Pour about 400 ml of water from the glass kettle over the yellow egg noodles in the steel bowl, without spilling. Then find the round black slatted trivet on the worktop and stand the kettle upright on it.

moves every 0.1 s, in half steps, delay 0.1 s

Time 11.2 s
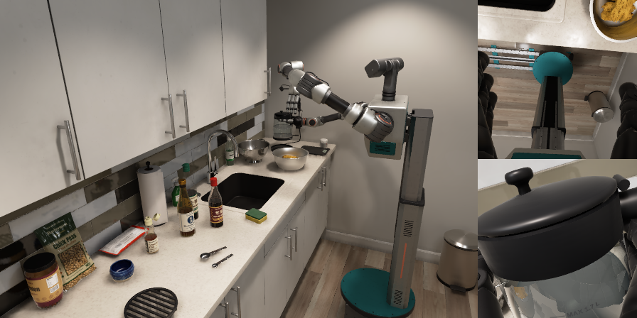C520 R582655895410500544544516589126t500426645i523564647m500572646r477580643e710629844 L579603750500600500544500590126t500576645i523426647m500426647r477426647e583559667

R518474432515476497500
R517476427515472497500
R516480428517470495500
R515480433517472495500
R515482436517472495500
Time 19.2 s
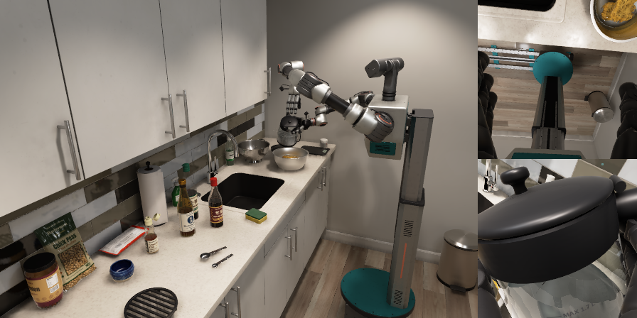C520 R587654852401510487484464592126t500423644i523561647m500568647r477576645e719610847 L579603749500600500544500590126t500576645i523426647m500426647r477426647e583559667

R530474514476498501500
R545472505476496501500
R561472495478496503500
R576472484478496503500
R584474478479494501500
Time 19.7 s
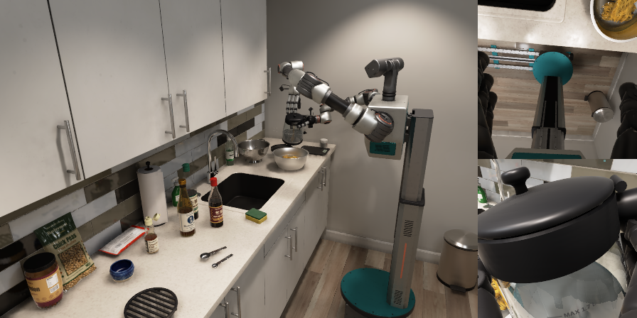C520 R601649853402505482481491598126t500424644i523562647m500569647r477577644e731608846 L579603749500600500544500590126t500576645i523426647m500426647r477426647e583559667

R586474472480494502500
R585476468483496502500t500538508i500480502m500480504r500482506
R582478468486496502500
R573480469488496503500
R562484473489496501500
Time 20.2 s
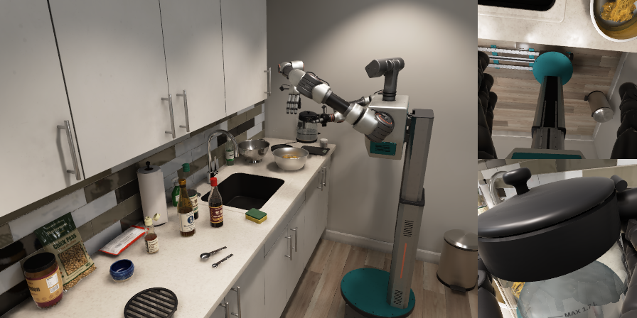C520 R623644846402500478478509597126t500424644i523562647m500569647r477577644e754609839 L580603749500600500544500590126t500576645i523426647m500426647r477426647e583559667

R547486479492496501500
R531488484
R516490490
hold
R500494497502500501500
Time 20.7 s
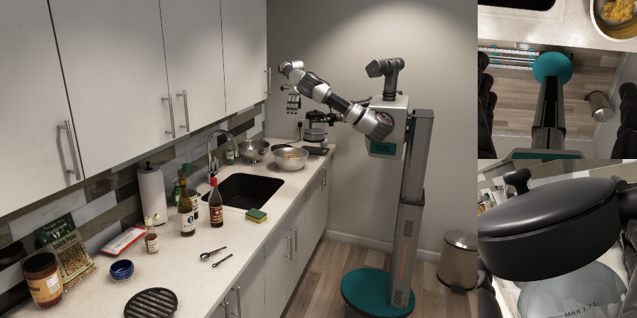C520 R631643842403500477477514596126t500424645i523562647m500569647r477578644e762610835 L580603749500600500544500590126t500576645i523426647m500426647r477426647e583559667

hold
R502492497499500502500
hold
R501492496499498502500t500537508m500479505r500480507
hold
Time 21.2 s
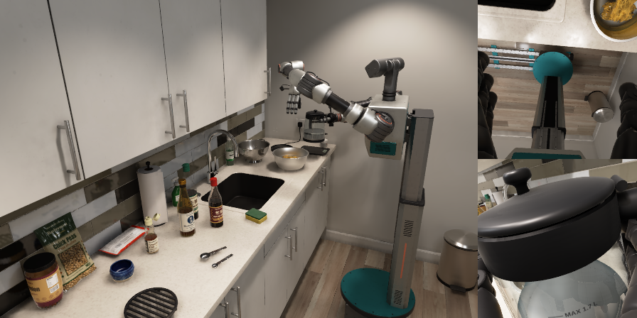C520 R631643843403499476476515596126t500425645i523562647m500570647r477578644e761610835 L580603749500600500544500590126t500576645i523426647m500426647r477426647e583559667

R501492496499500502500
hold
hold
hold
Rt500535508m500477505r500478507
